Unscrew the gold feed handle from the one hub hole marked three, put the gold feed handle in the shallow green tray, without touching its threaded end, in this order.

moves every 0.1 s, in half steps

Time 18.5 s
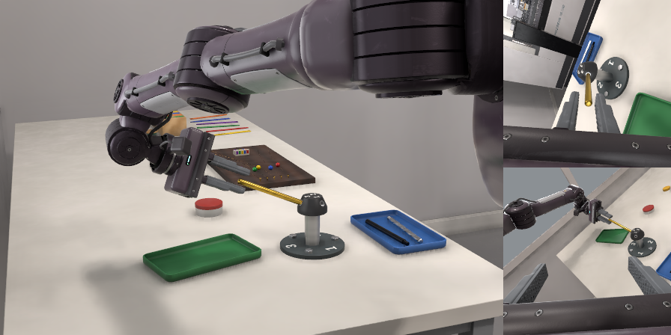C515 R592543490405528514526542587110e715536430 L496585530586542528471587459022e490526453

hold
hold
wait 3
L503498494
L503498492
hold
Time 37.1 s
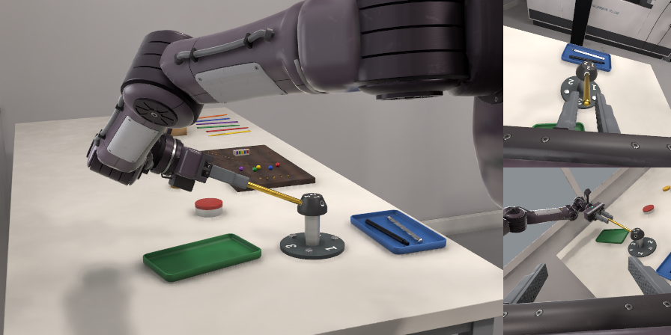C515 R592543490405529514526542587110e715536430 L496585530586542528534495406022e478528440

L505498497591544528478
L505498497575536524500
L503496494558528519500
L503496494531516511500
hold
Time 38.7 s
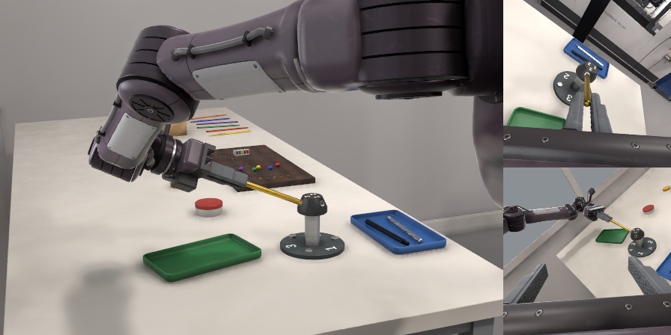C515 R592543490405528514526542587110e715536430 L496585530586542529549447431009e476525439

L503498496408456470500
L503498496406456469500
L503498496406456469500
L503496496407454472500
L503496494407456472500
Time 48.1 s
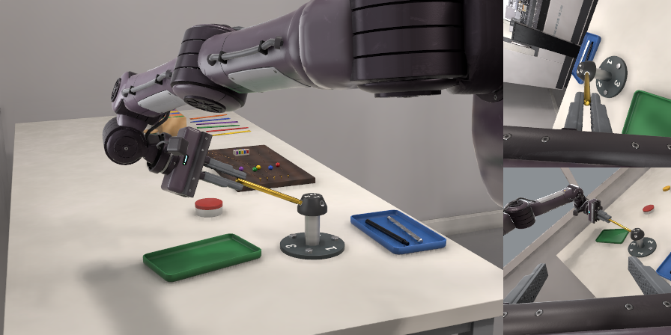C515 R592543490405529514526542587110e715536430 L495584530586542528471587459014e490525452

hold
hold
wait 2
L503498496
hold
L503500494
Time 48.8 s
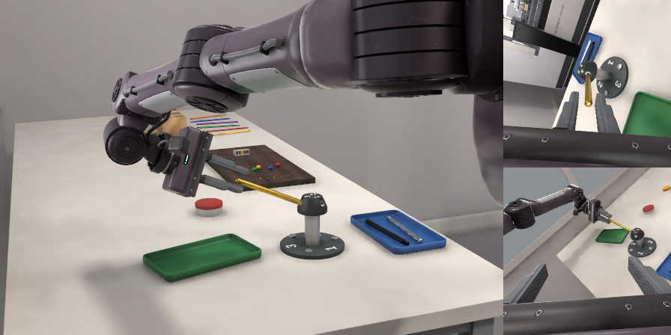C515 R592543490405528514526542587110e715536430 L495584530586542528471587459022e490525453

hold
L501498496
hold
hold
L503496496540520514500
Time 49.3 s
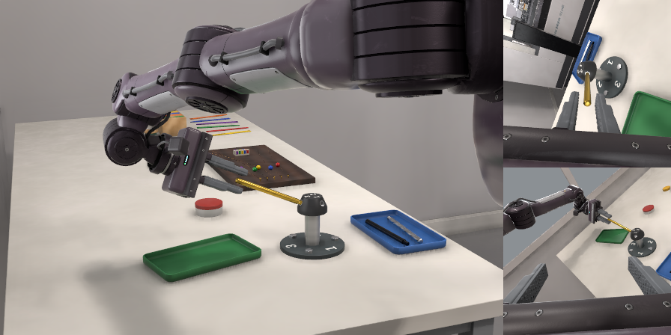C515 R592543490405528514526542587110e715536430 L495585530586542528471587459022e490526453

L503496496581540527500e485496490
L501498494592546530500
L501498494592546530500
L501496496594546531500
L501496496594546531500
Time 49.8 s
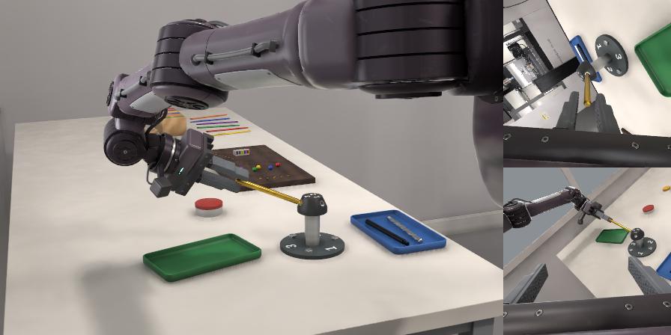C515 R592543490405528514526542587110e715536430 L495585530586542528449570550022e482523447

L503496496595544529500
L503498496593544528500
L501500496592544530500
L500498498594544531500
L502498498594546531500
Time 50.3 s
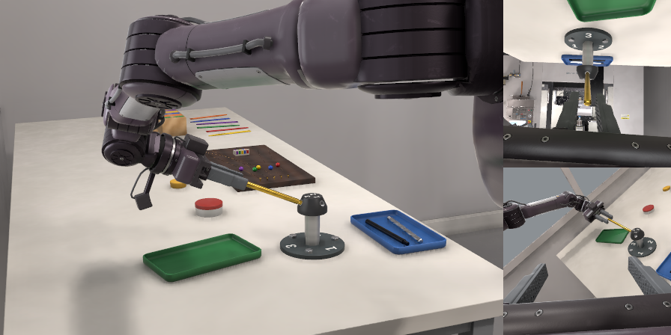C515 R592543490405528514526542587110e715536430 L495584530586542528475486596022e475522439

L502498498592546530500
L503498496592544530500
L501496496594544531500
L500496498594544531500
L500498498592544530500
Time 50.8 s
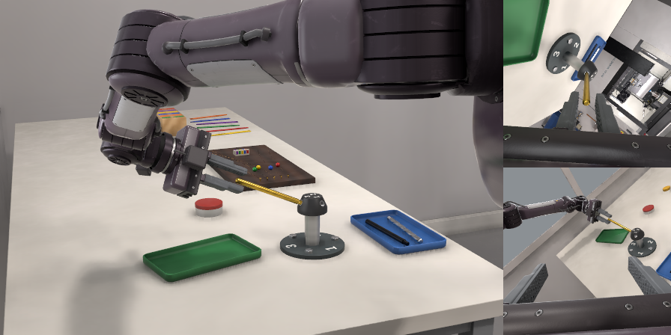C515 R592543490405528514526542587110e715536430 L495584530586542528527415546022e473520437

L503498496592546530500
L503498496594546531500
L502498498593546528500
L502498498593546528500
L502498498593544528500
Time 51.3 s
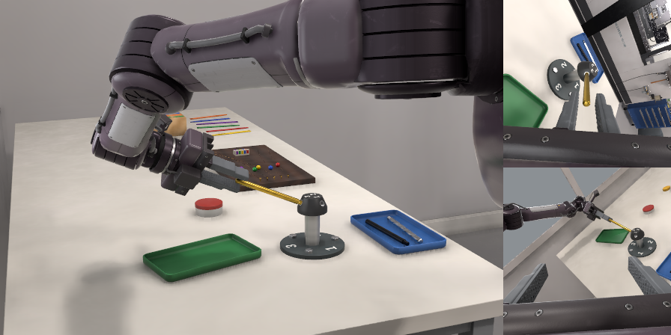C515 R592543490405528514526542587110e715536430 L495584530586542528551430450022e475523438

L501498496592544530500
L503498496594546531500
L505496497594546531500
L503498496592546530500
L503496496589544528478
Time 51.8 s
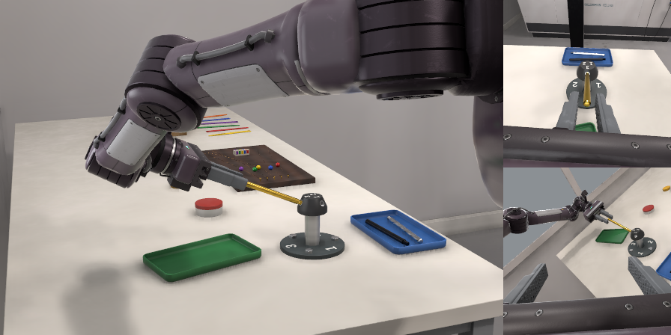C515 R592543490405528514526542587110e715536430 L495584530586543528525514404022e479529441

L503498496575538524500
L503498496558528519500
L505498497531516509500
hold
L503496496500500500500
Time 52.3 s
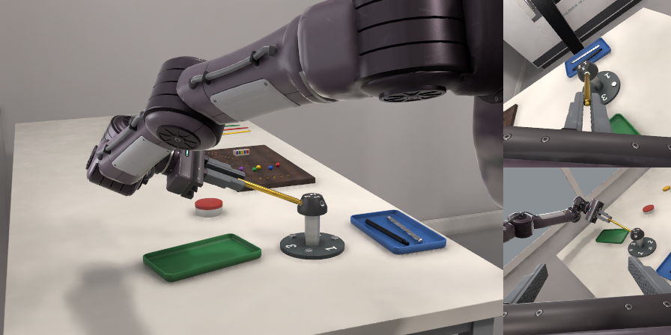C515 R592543490405528514526542587110e715536430 L495585530586542528499556417009e482534443

hold
hold
hold
hold
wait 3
L505494497462480486500
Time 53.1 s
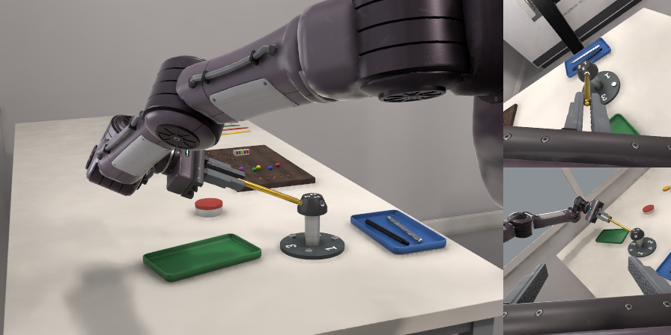C515 R592543490405528514526542587110e715536430 L495585530586542528499556417009e482534443

L505494497421460474500
L503494496408454470500
L503496496408454470500
L503496496408454470500
L503496496408454470500
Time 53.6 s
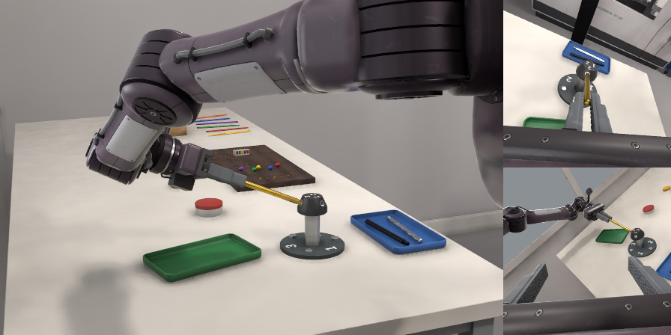C515 R592543490405528514526542587110e715536430 L495585530586542528545463419009e477526440

L503496496408454470500
L503496496408454470500
L503496496408454470500
L503496496408454470500
L503496496408456470500
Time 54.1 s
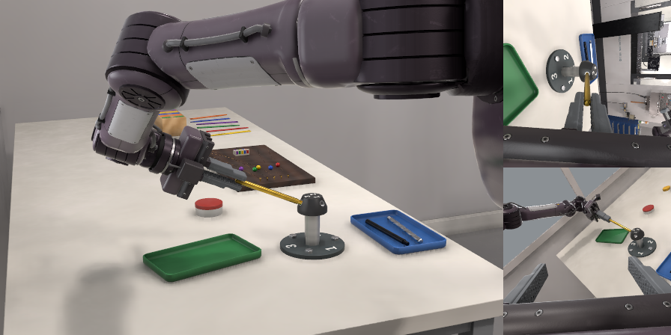C515 R592543490405529514526542587110e715536430 L495584530586542528543410503009e474521437

L503496496408456470500
L503496496408454470500
L503496496408454470500
L503496496408454470500
L503496496408454470500
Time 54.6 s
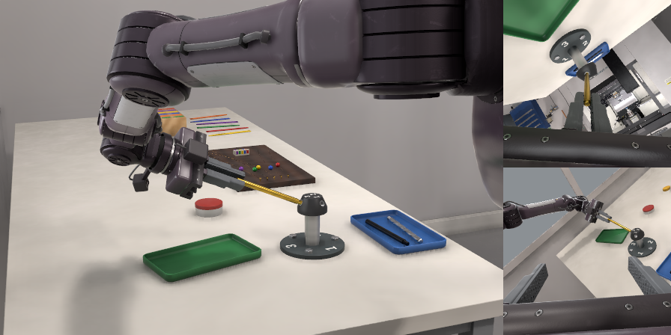C515 R592543490405529514526542587110e715536430 L495584530586542528498447584009e474520437

L503496496408456470500
L503496496408456470500
L503496496408454470500
L503496496408454470500
L503496496408454470500
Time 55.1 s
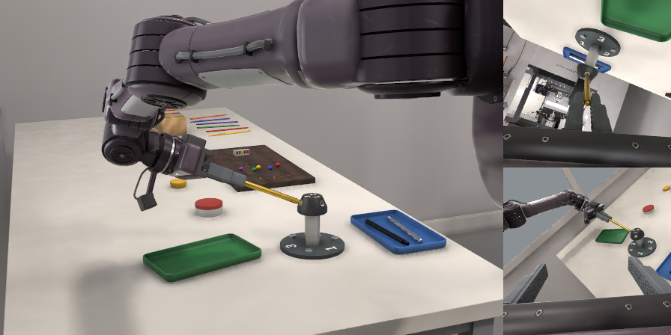C515 R592543490405529514526542587110e715536430 L495584530586542528455537582009e477522441

L503496496408454470500
L503496496408454470500
L503496496408454470500
L503496496408454470500
L503496496412456470500
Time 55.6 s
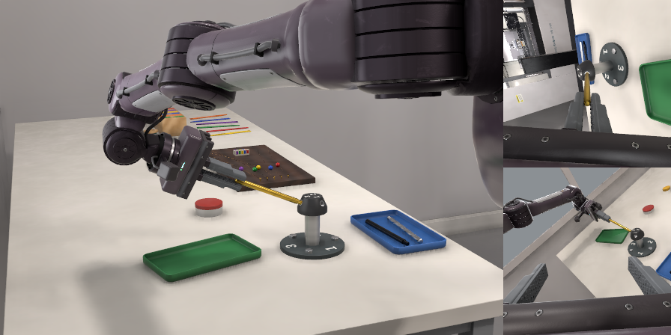C515 R592543490405529514526542587110e715536430 L495584530586542528457590497009e486524449

L505496497425464474500
L505496497444472481513
L503496496469484489500
hold
hold
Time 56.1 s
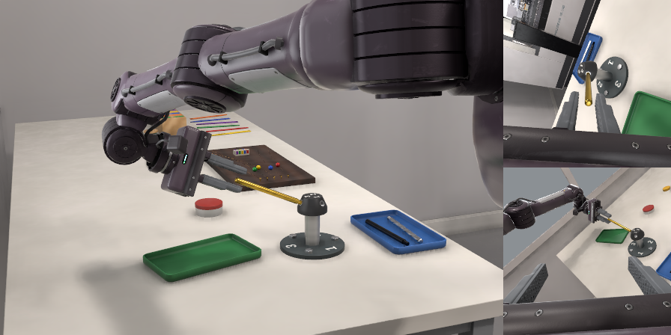C515 R592543490405528514526542587110e715536430 L495584530586542528471587459022e489525452

hold
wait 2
L503498494
L503498494521510507500e504502503
L503498496560530519500
L503498496587542530500
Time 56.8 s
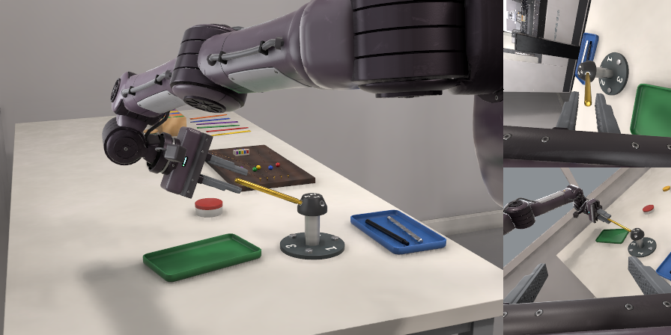C515 R592543490405528514526542587110e715536430 L495584530586542528462591482022e489525452

L501498494592544530500
L501496494594546531500
L503496496594546531500
L502498498594546531500
L501498496592544530500
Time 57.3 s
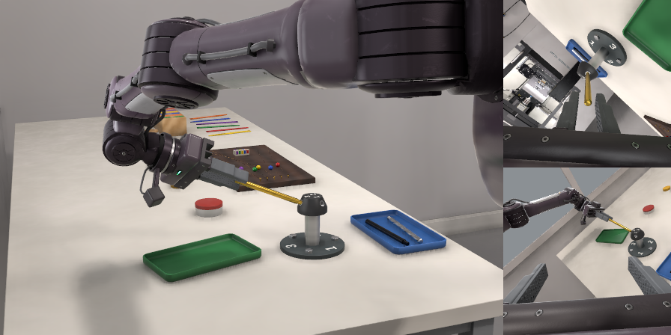C515 R592543490405528514526542587110e715536430 L495584530586542528452549573022e480523444

L501498496592544530500
L501498496592544530500
L503498496592546530500
L502498498594546531500
L502498498594544531500
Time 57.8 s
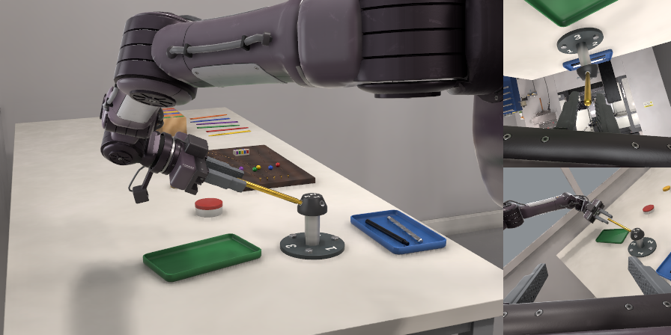C515 R592543490405528514526542587110e715536430 L495584530586542528486468594022e475521438

L500498498592544530500
L501496496593546528500
L503496496595546529500
L500500498594544531500
L502498498592544530500
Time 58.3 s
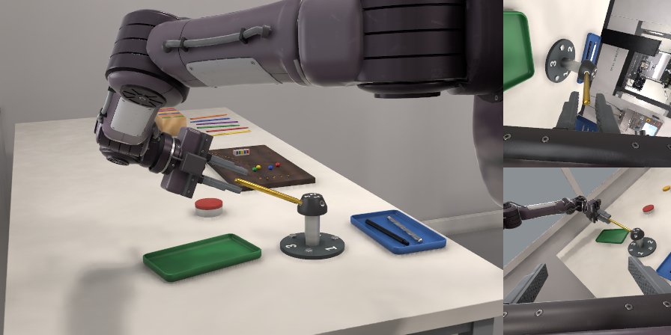C515 R592543490405528514526542587110e715536430 L495584530586542528539410518022e473521436

L502498498592546530500
L503498496594546531500
L503498496595546529500
L502496498593546528500
L502496498593544528500
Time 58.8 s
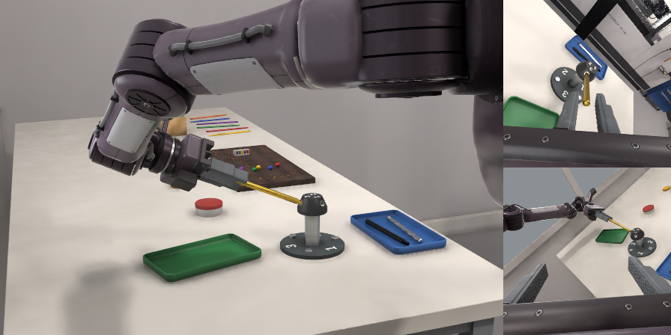C515 R592543490405528514526542587110e715536430 L495584530586542528548451428022e475524439

L503496496592544530500
L503498496592546530500
L503498496594546531500
L503498496585542527478
L503496496568534521500
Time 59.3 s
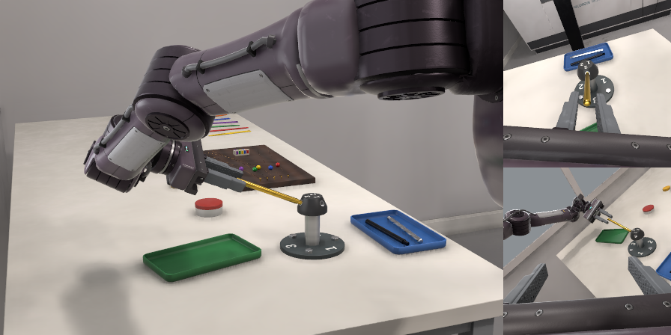C515 R592543490405529514526542587110e715536430 L495584530586543528511539408022e480532442

L505498497543522513500
L503498496517508505500
L503496496
L503496496500500500500
hold
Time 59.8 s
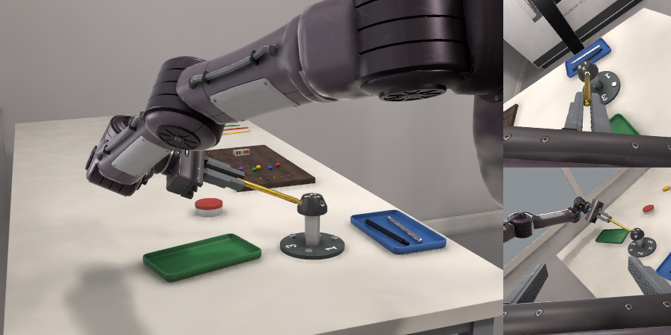C515 R592543490405528514526542587110e715536430 L495584530586542528500556417009e482534443

hold
hold
L503496496459480488500
L503496496421460474500e481474491
L503496496408454470500
L503496496408454470500
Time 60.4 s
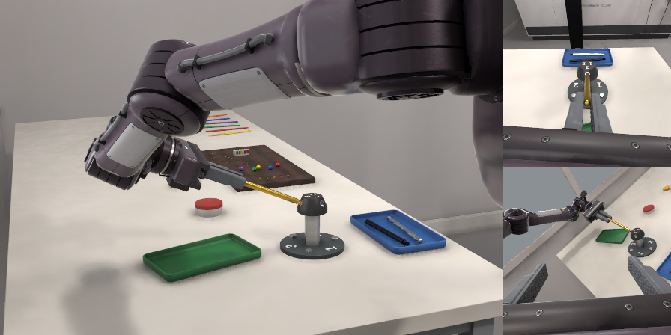C515 R592543490405529514526542587110e715536430 L495584530586542528531500405009e479529441

L503496496408456470500
L503496496408456470500
L503496496408454470500
L503496496408454470500
L503496496408454470500
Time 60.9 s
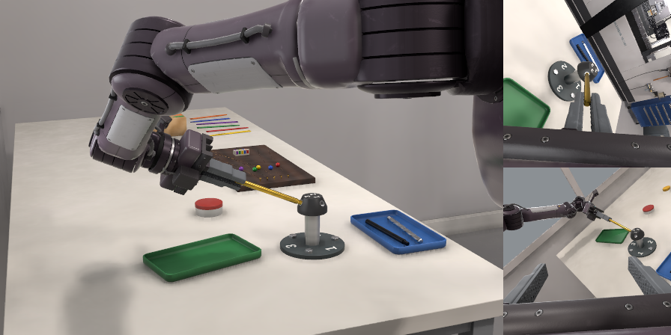C515 R592543490405529514526542587110e715536430 L495584530586542528550422464009e474523438

L503496496408454470500
L503496496408456470500
L503496496408456470500
L503496496408454470500
L503496496408454470500
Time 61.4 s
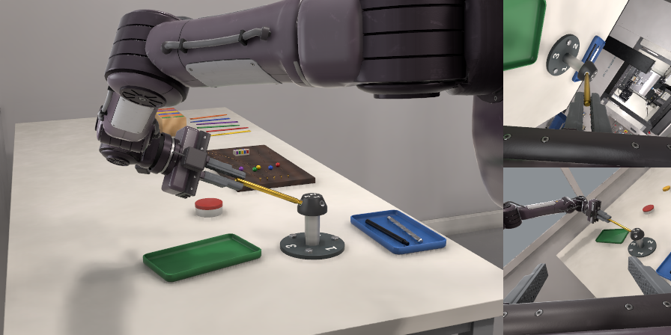C515 R592543490405529514526542587110e715536430 L495584530586542529519421559009e473520436

L503496496408456470500
L503496496408456470500
L503496496408454470500
L503496496408454470500
L503496496408454470500
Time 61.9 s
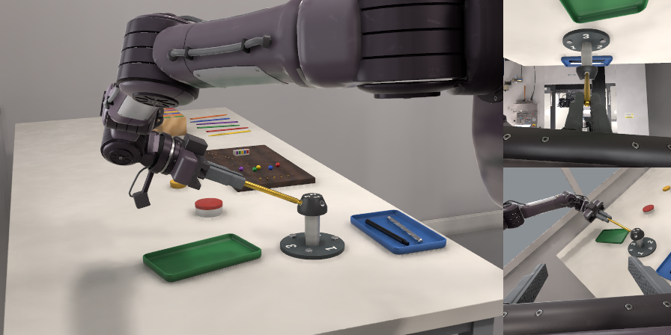C515 R592543490405529514526542587110e715536430 L495584530586542528473490596009e475521439

L503496496408454470500
L503496496408454470500
L503496496408454470500
L503496496408454468500
L503496496408454468500
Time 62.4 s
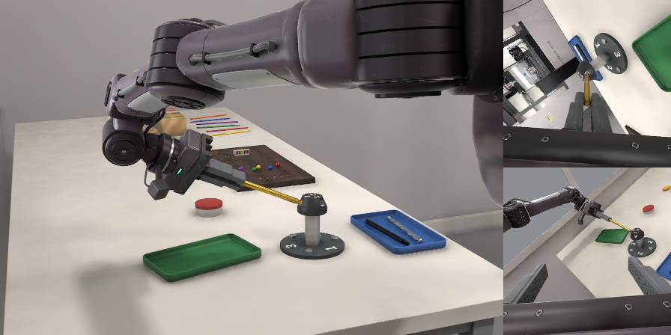C515 R592543490405529514526542587110e715536430 L495584530586542528450578536009e482523446

L501496496408454470500
L499494494409456472500
L497492493425464476500
L495492493444472481500
L495492493471484490500
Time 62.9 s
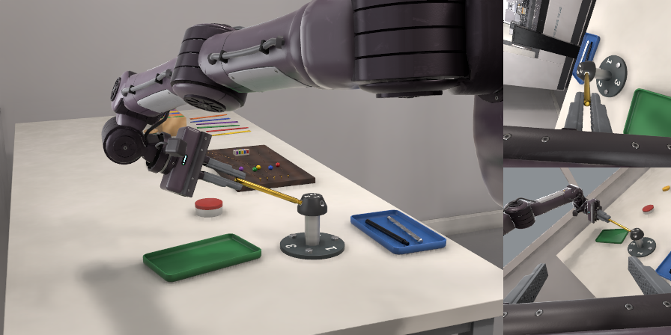C515 R592543490405528514526542587110e715536430 L495584530586543528470587461009e489525452

L495492493492494497500
hold
hold
L499494494502500500513
L503496496
hold
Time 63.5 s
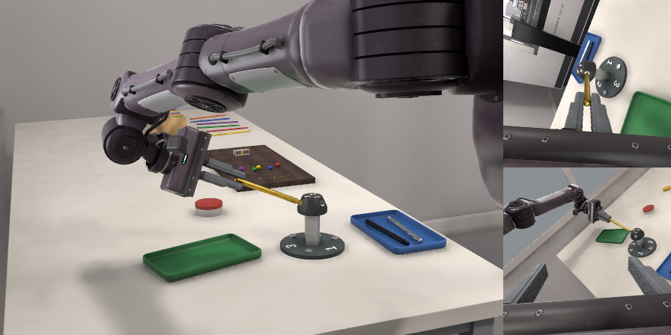C515 R592543490405528514526542587110e715536430 L495584530586543528471586459009e490525452

L503496494510504502500
L503496494543520513500e498502498
L503500496575538526500
L503500496590544530500
L501498496594546531500
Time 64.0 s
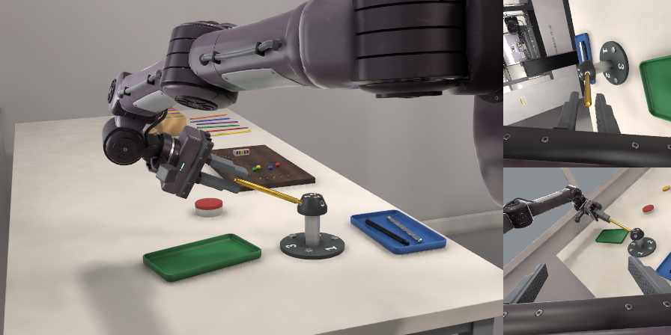C515 R592543490405528514526542587110e715536430 L495584530586542528451585522022e486524450

L501498496594546531500
L503496496594546531500
L503496496594546531500
L501498496592544530500
L501500496592544530500
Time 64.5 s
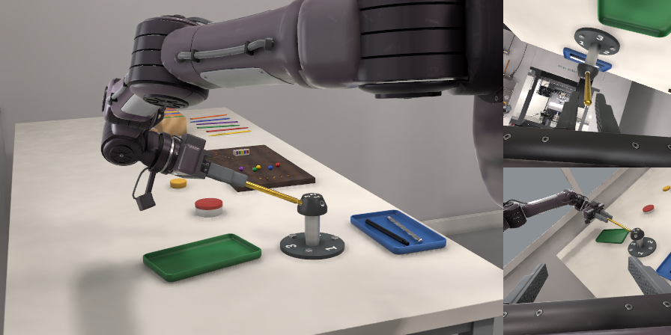C515 R592543490405528514526542587110e715536430 L495584530586542528463514592022e478522442

L503498496592544530500
L503498496592546530500
L500498498594546531500
L502496498594544531500
L500496498592544530500
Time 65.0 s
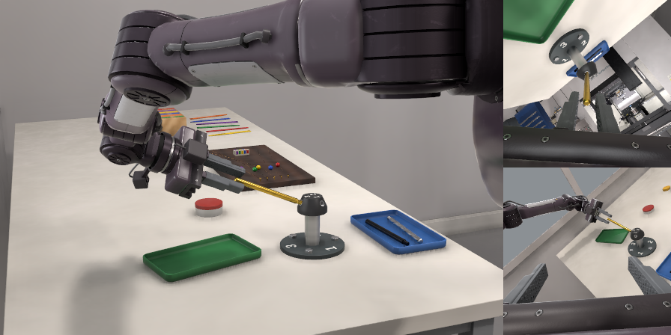C515 R592543490405528514526542587110e715536430 L495584530586542528512430570022e474520437

L501498496592546530500
L503498496595546529500
L502498498595544529500
L500498498592544530500
L501498496592546530500
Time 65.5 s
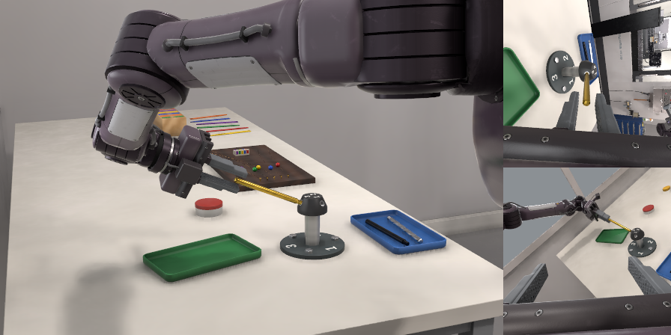C515 R592543490405528514526542587110e715536430 L495584530586542528549416478022e473521436

L503498496592546530500
L502498498593544528500
L502496498593546528500
L503498496594546531500
L505496497594546531500
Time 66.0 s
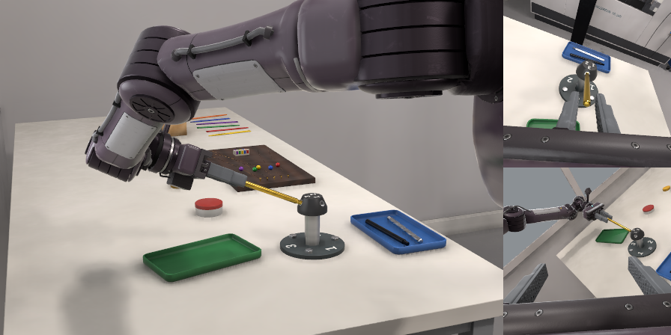C515 R592543490405529514526542587110e715536430 L495584530586543528537486408022e476525439

L503496496593546528500
L505498497589544528478
L503500496575536524500
L503498496558528519500
L503496496531516511500
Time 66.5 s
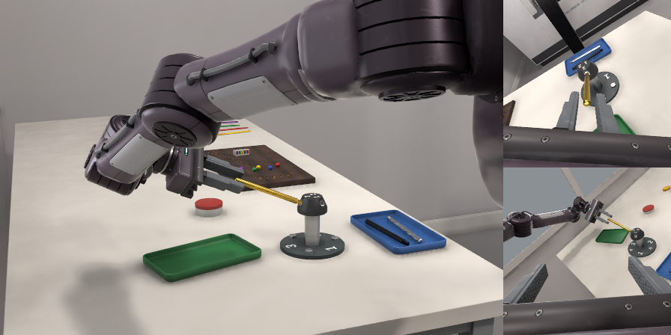C515 R592543490405529514526542587110e715536430 L495584530586542528502553415022e481534442

L503496496510504503500
hold
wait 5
L505498497
hold
hold
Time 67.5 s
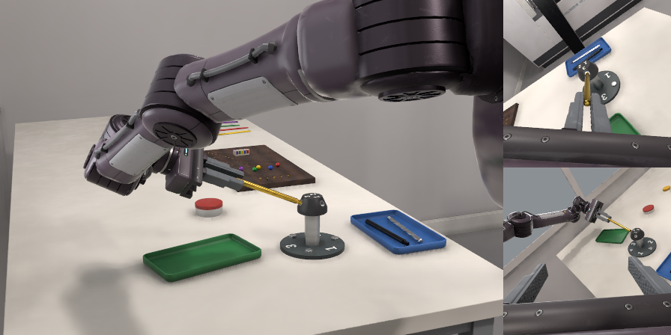C515 R592543490405529514526542587110e715536430 L495584530586542529500556417009e481534442

L504498499460482486500
L504498499421462474500
L505498497408454470500e477466488
L505498497408454470500
L505498497407456472500
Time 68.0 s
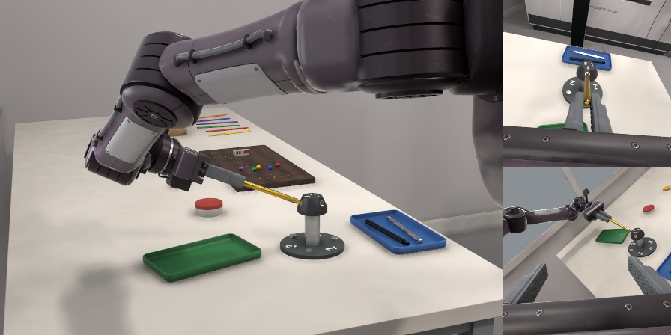C515 R592543490405529514526542587110e714536430 L495584530586542529539482410009e477527440

L505498497405456471500
L505498497406454469500
L505498497408454470500
L505498497408454470500
L505498497408454470500
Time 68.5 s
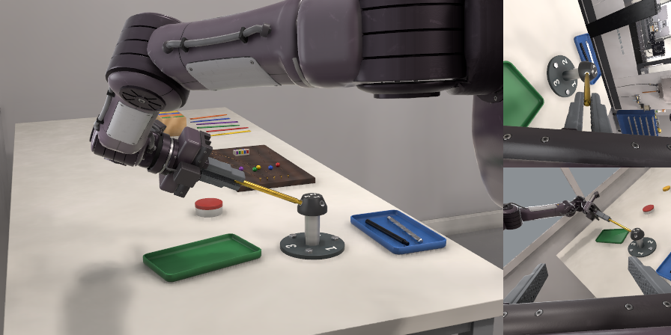C515 R592543490405529514526542587110e715536430 L494584530586542529548414483009e474521437

L505498497408456470500
L505498497408456470500
L505498497408456470500
L505498497408456470500
L507498497406454469500
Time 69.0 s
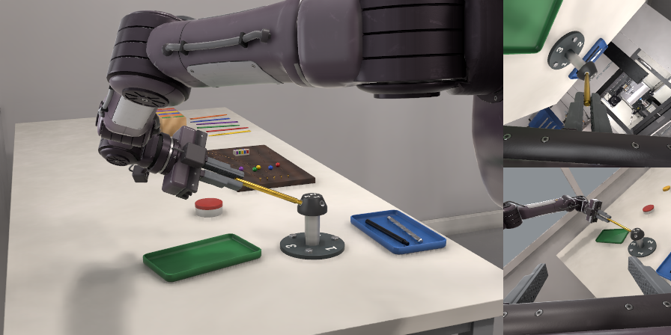C515 R592543490405529514526542587110e715536430 L494584530586542529509432573009e474520437

L507498497406454469500
L507498497408456470500
L507498497408456470500
L505498497408454470500
L505498497408454470500
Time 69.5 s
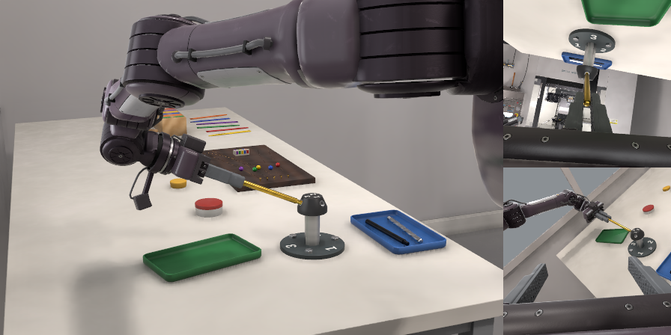C515 R592543490405529514526542587110e715536430 L494584530586543528461518590009e477522441

L505498497406454469500
L507498497406454469500
L506498499408454470500
L505498497408454470500
L503496496408454470500
